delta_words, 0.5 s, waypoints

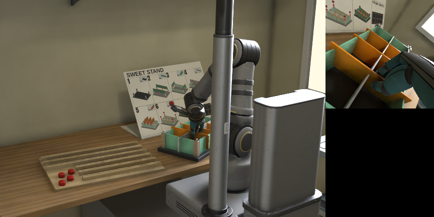R 124 681 1783, -20 97 16, 57 -2 82, 0, tips 12 32 104, 18 43 105, 3 43 105. Base. Camera 1597, 0 30 95, 100 0 0

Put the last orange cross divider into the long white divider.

R down 5 near 1t500504499i500498499m500498499 B500500500
